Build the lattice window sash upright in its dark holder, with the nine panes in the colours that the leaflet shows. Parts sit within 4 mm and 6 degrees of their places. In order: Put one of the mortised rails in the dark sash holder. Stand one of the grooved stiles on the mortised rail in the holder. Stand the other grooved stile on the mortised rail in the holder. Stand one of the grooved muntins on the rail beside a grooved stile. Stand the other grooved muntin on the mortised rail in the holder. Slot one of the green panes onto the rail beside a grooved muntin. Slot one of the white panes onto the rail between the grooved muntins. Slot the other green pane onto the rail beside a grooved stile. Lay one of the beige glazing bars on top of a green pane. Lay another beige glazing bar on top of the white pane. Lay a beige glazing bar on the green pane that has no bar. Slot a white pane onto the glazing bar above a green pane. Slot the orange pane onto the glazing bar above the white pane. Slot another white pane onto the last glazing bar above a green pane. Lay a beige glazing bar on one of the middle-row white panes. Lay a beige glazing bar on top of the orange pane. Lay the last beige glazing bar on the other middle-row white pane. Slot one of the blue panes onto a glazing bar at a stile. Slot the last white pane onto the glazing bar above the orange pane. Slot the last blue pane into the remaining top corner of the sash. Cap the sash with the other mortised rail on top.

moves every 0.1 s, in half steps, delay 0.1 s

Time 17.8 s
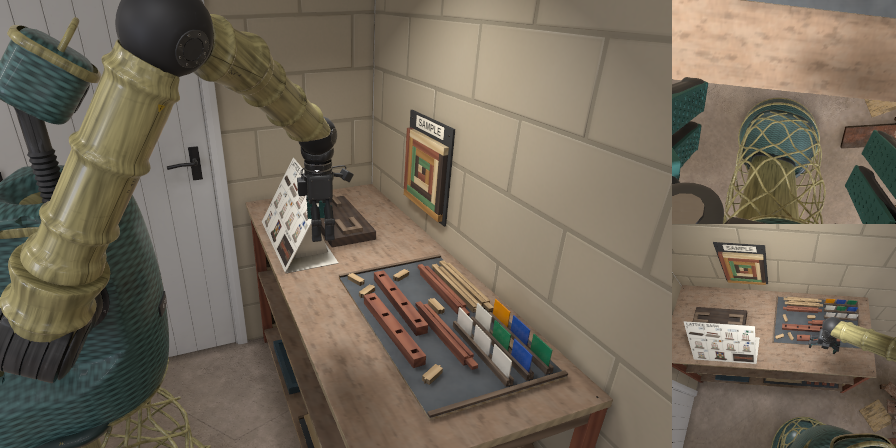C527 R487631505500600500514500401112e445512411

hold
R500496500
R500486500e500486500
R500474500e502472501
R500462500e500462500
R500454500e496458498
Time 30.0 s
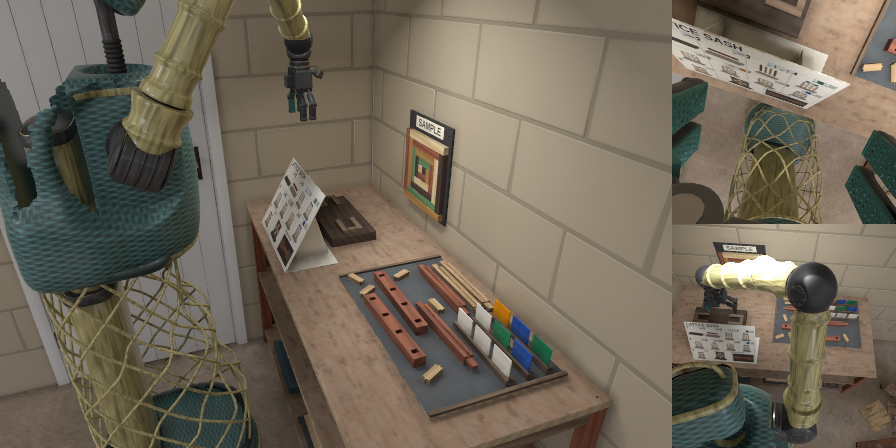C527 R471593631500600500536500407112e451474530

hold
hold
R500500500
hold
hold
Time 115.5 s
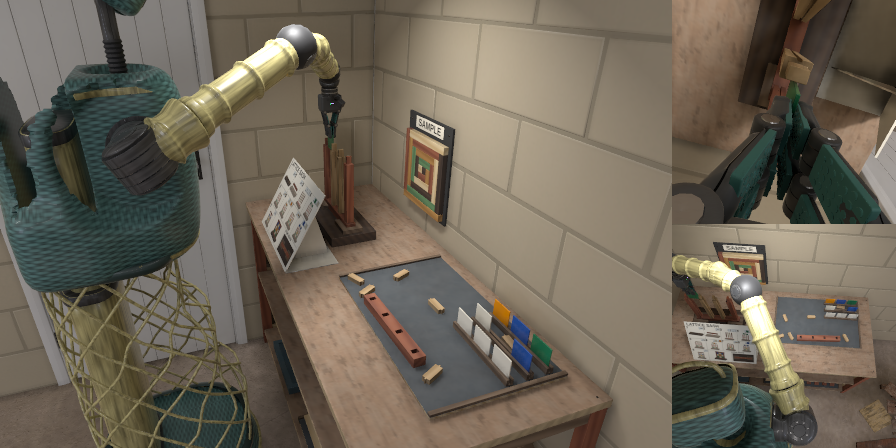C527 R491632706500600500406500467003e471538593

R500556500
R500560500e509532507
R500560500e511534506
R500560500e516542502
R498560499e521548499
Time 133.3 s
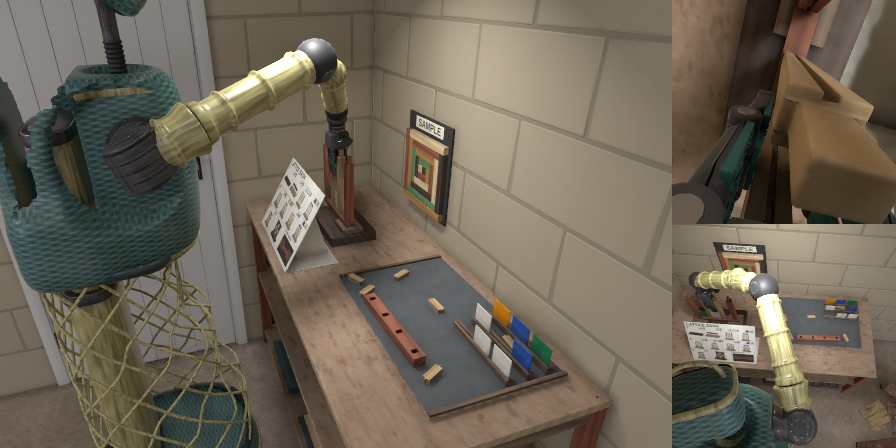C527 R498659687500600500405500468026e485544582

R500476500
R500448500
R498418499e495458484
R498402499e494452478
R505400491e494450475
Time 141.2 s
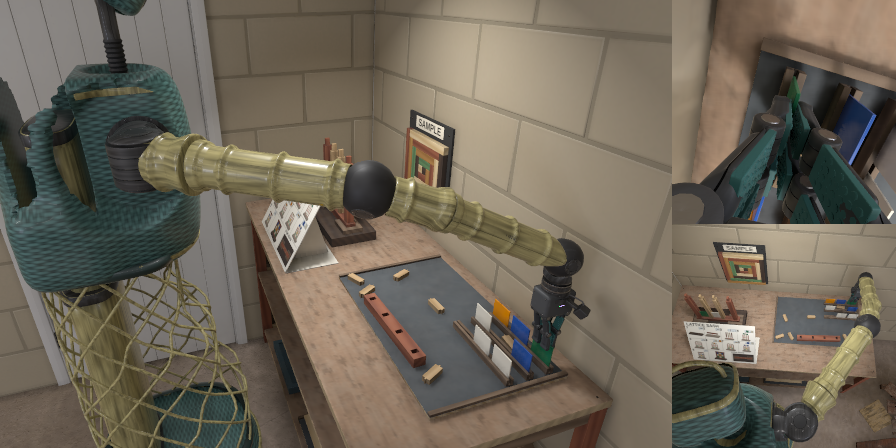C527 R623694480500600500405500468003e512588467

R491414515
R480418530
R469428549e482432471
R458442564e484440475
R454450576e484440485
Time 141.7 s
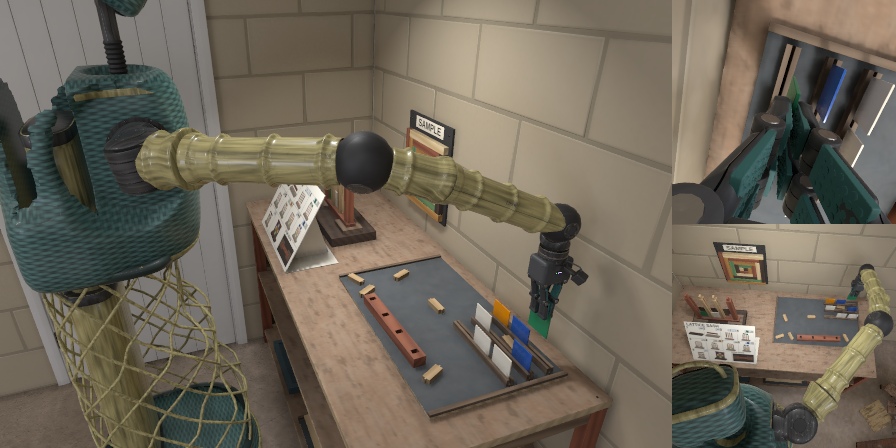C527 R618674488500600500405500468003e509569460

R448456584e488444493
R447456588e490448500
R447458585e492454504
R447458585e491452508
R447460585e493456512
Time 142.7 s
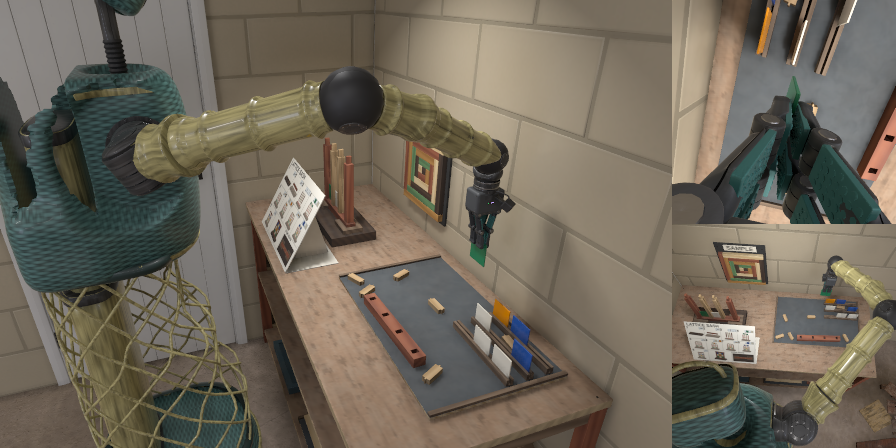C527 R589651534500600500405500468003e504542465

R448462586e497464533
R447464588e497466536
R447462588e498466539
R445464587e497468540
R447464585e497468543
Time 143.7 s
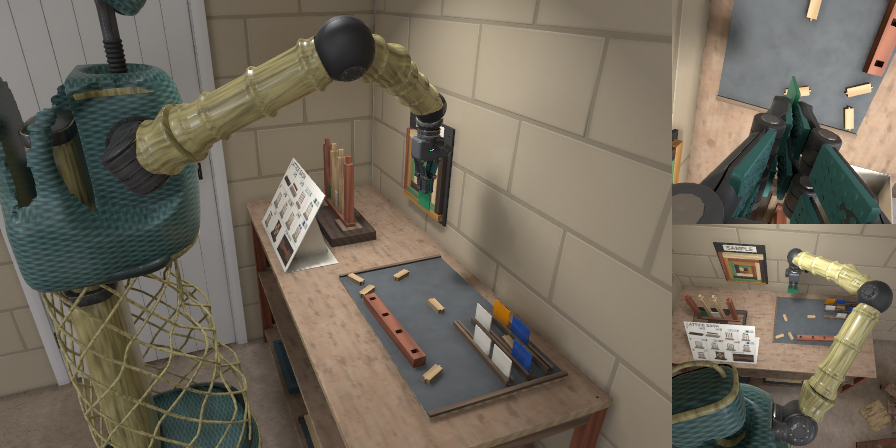C527 R559631581500600500405500468003e502524489

R447464585e493474555
R447464585e491476557
R447466585e490478558
R447466585e488478561
R445466587e487478563
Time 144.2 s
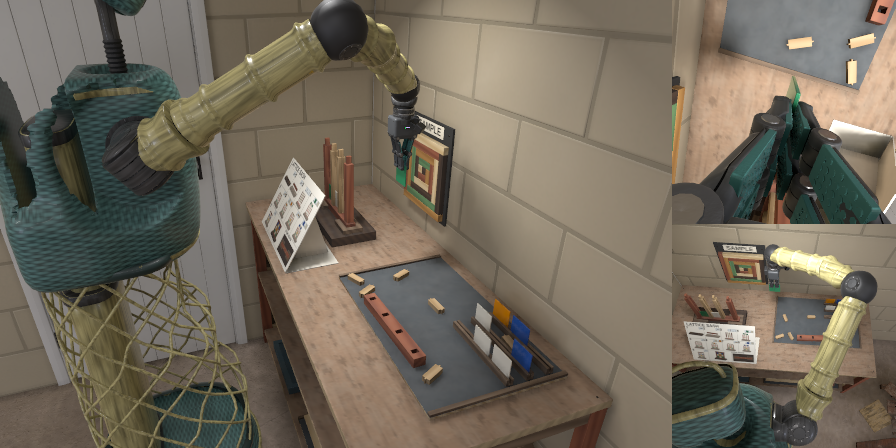C527 R544622605500600500405500468003e499517505

R445468587e487482563
R445470587e487486563
R447474585e484488566
R445478587e483490568
R444482588e483492571
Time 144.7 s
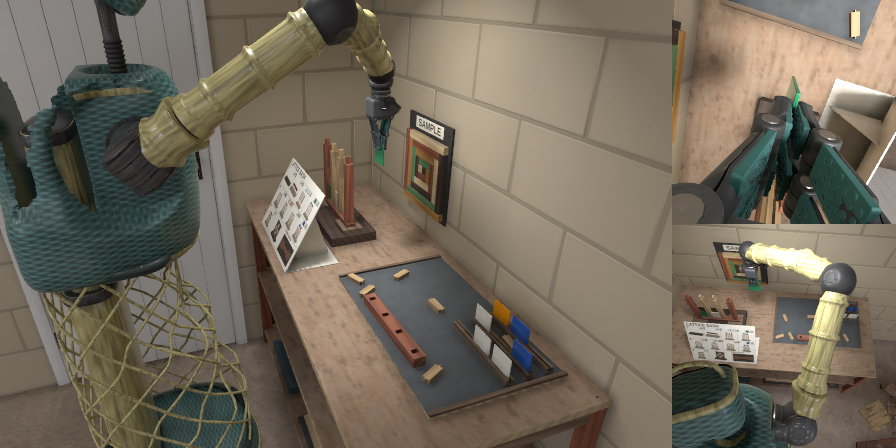C527 R529614629500600500405500468003e494513524

R446486590e482496572
R444492588e481500574
R444496588e480504575
R444498588e478506574
R448502584e478510571
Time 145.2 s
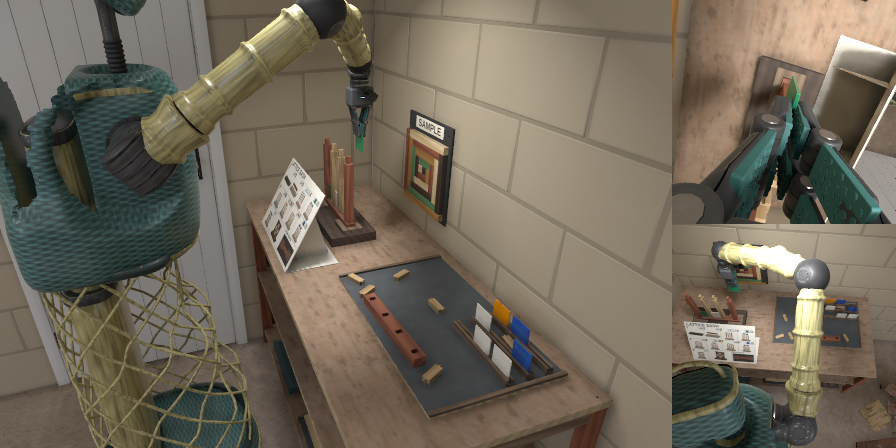C527 R514611654500600500405500468003e488513545

R456512570e482514562
R467520553e489516547
R481522531
R492520514
R498512503
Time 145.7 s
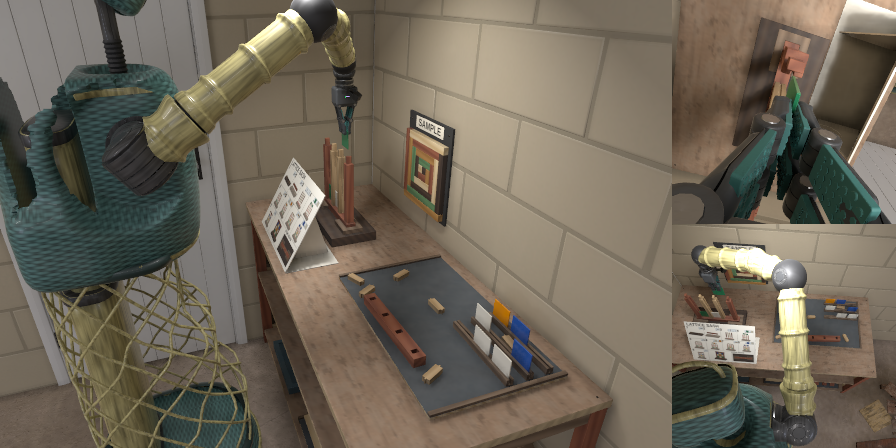C527 R504615669500600500405500468003e485517557

hold
hold
R500498500500498500500
hold
R500504500
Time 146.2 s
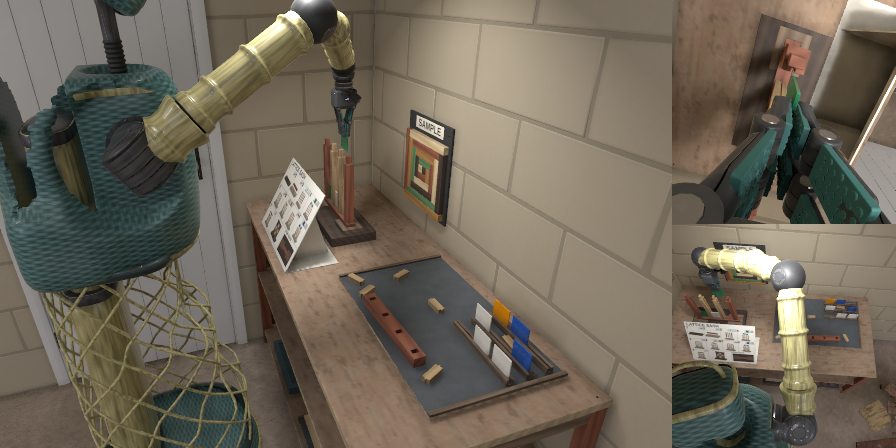C527 R504616669500600500406500467003e485517557

R498508499
R497516500
R499524502
R500528500
R500530500e509514502
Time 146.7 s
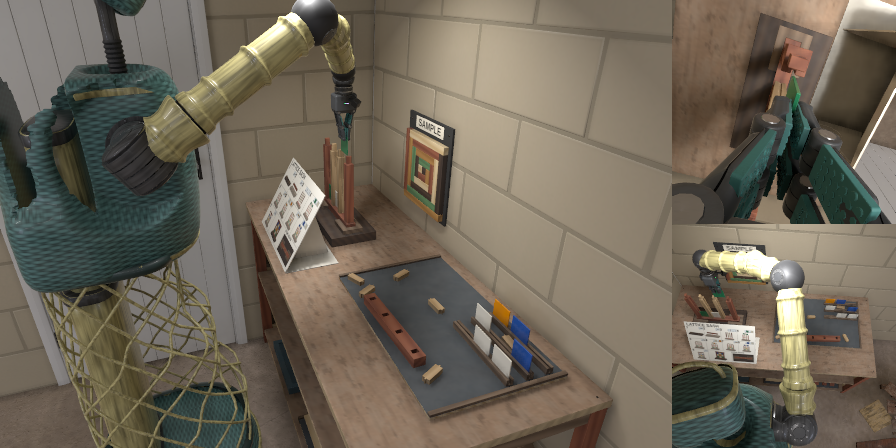C527 R504621669500600500406500467003e486519559

R498530499
R498532499
R497538500
R499548502e510524510
R500556500e513530510
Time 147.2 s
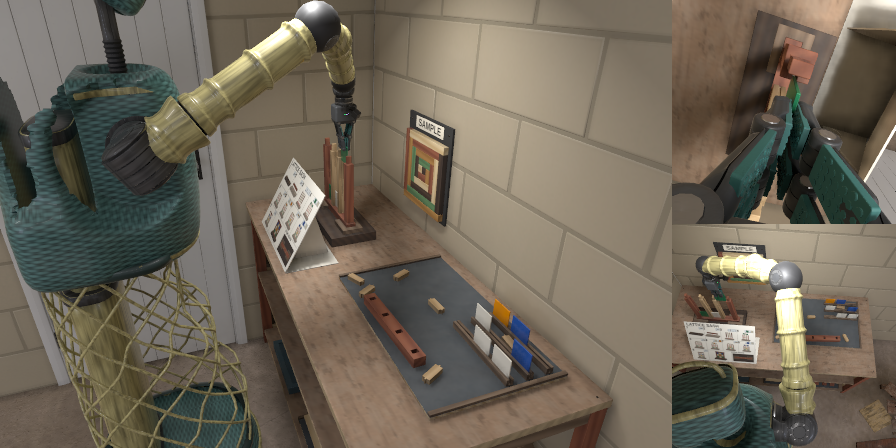C527 R504632669500600500406500467003e488523561

R501560498e510528510
R500560500e507528513
R500560500e509530515
R499560502e509530515
R500560500e506530515
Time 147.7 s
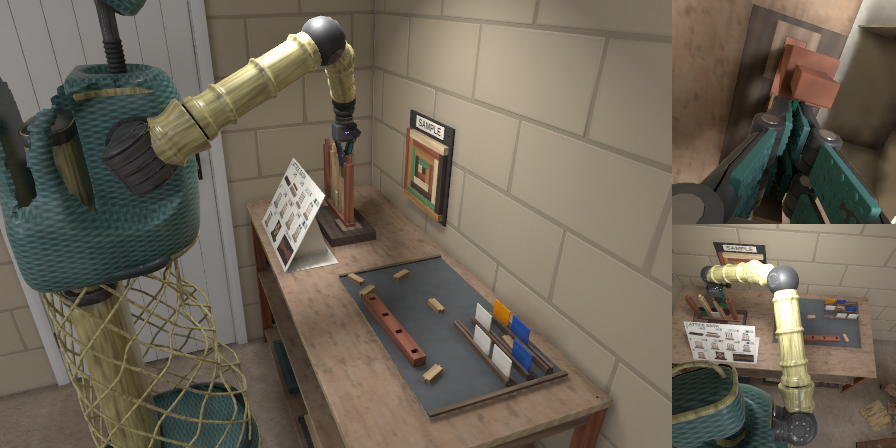C527 R504649669500600500406500467003e490532565

R500554500e506528512
R498538499
R498520499
R498508499
R500500500
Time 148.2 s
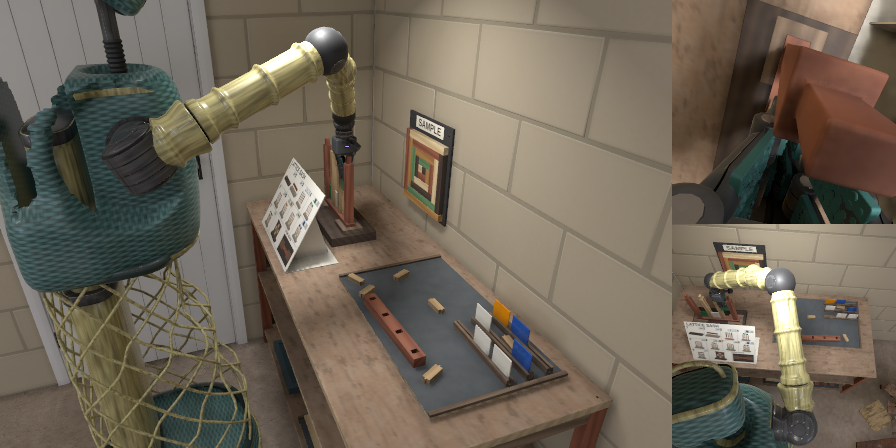C527 R504658669500600500406500467003e491537567

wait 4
R500500497
hold
hold
hold
R500500500500500500534
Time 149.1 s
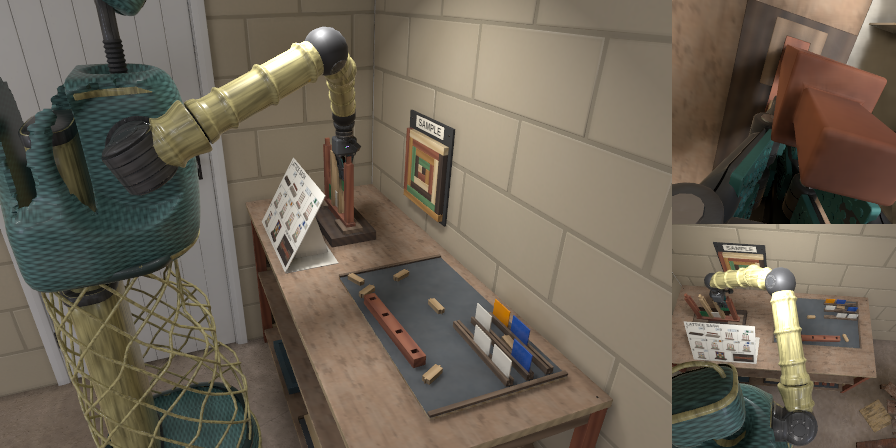C527 R504658669500600500406500467003e491537567

hold
hold
hold
hold
hold
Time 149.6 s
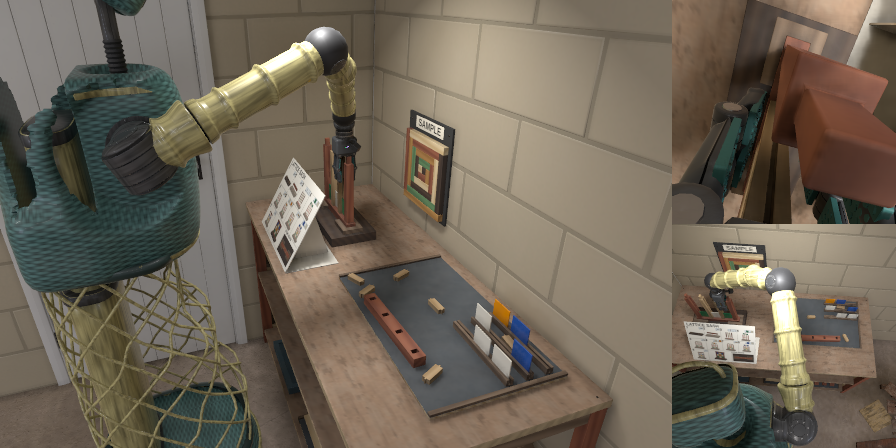C527 R504658669500600500406500467040e491537567

R499476502
R499450502
R498420499e493460477
R500402497e493454469
R500400490e490450467
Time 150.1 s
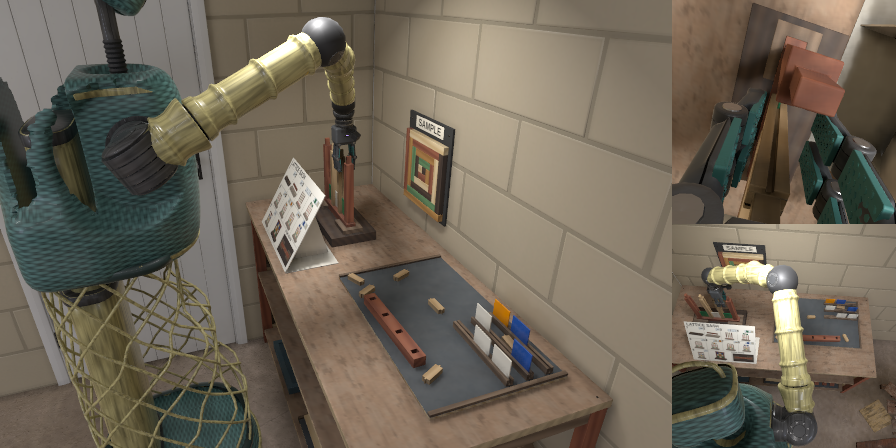C527 R504642668500600500406500467040e490528563

R500408480e489450461
R503428460500498500500e496454449
R503448437e505458435
R505472418499496502500e510464425
R507492406499494502500e513472419
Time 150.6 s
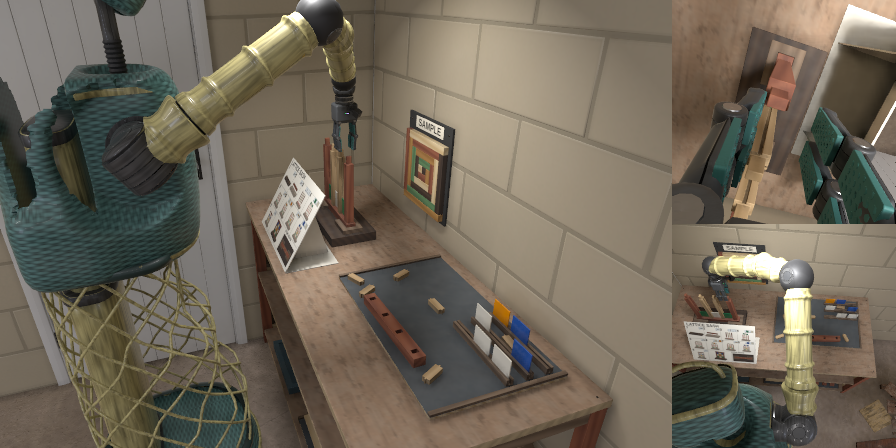C527 R505625655500600501406501465040e489515547

R508510405499494502500e514480420
R507520406499494502500e516488424
R506534408499492502500e517496429
R506544411498490499500e515502435
R506554414498492499500e517510442
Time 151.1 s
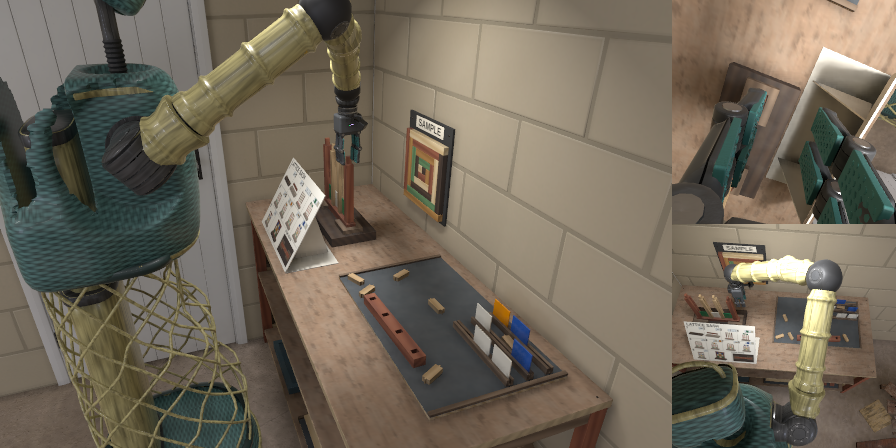C527 R507632629500600501409501458040e494512526

R505560418499492502500e519514446
R507566416499490502500e518518451
R507570419500490500500e518520454
R504572422498490499500e519524459
R505574425498490499491e518528463
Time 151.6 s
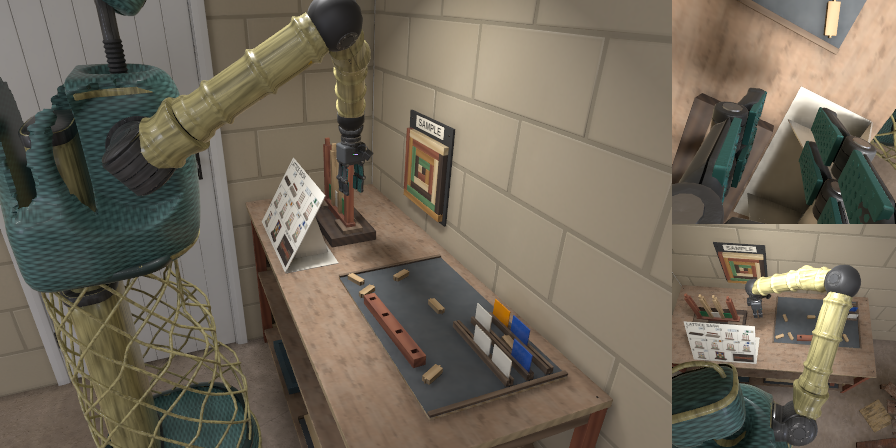C527 R509651606500600501413500450040e499518512

R504576430500488500500e519530466
R504578432500488500500e520534475
R505584435498488499500e522538479
R504588440498486499500
R503590444500486500500
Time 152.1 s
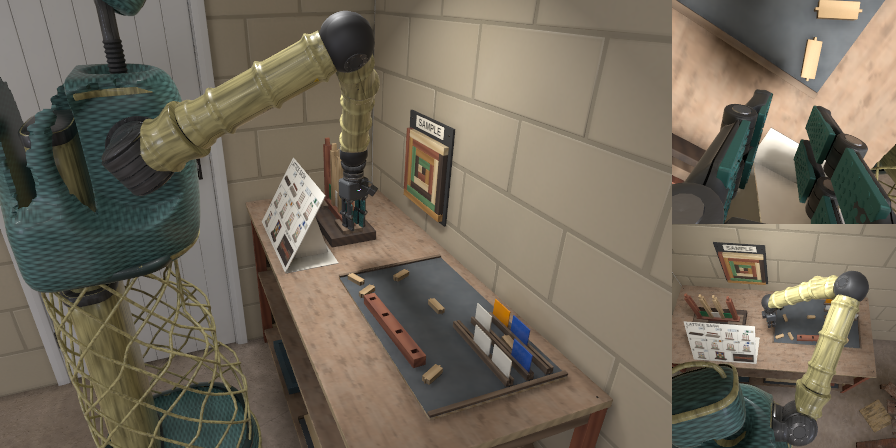C527 R510676586500600500421500439031e505528505

R504588450500486500500e522548494
R502588458500488500500e523554500
R501582466500490500500e520550510
R502564478498494499500e516538512
R500542490
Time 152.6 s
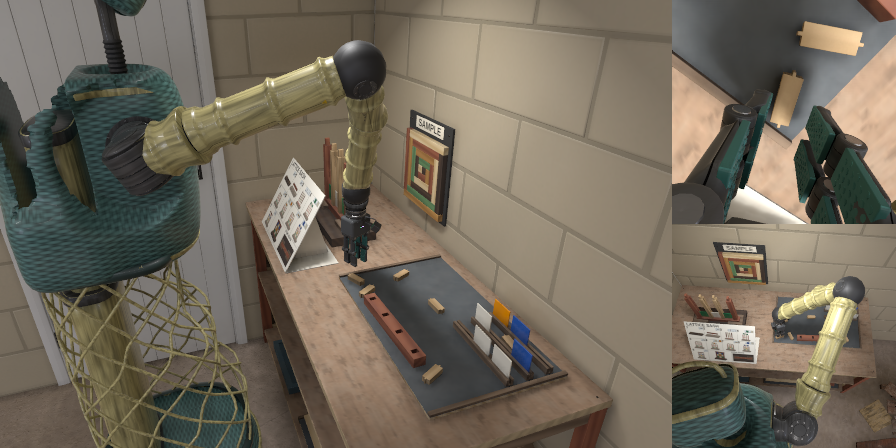C527 R511696576500600500427500432031e510541506

R498520496
hold
hold
hold
R500514503500498500500
R500530503
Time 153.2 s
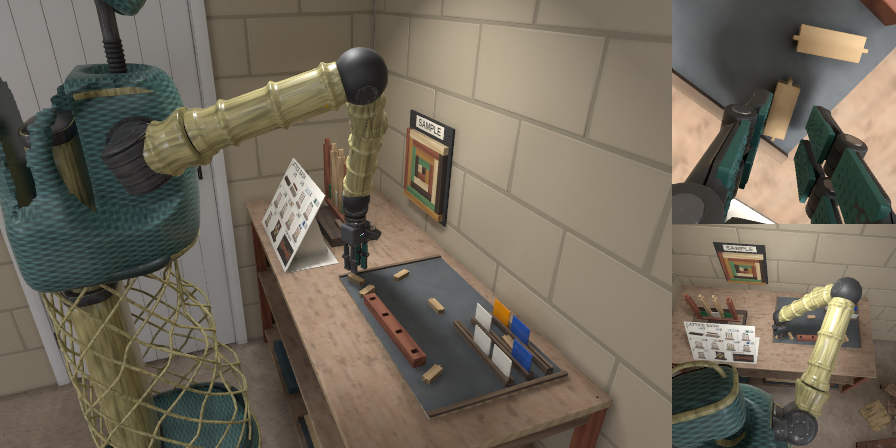C527 R511699576500600500427500432031e511543508

R500544503e511534516
R502548501e511538516
R499538502
R499522502
hold
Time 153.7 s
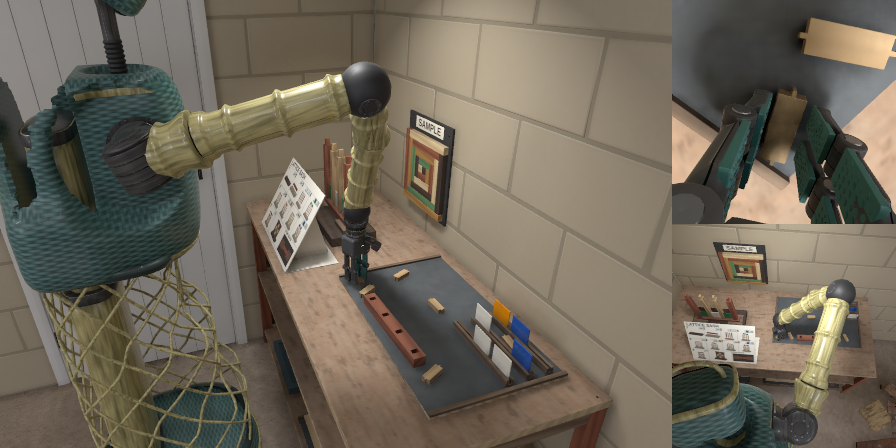C527 R511710576500600500427500431031e513551512

R500502500
hold
R500500500500500500469
hold
hold
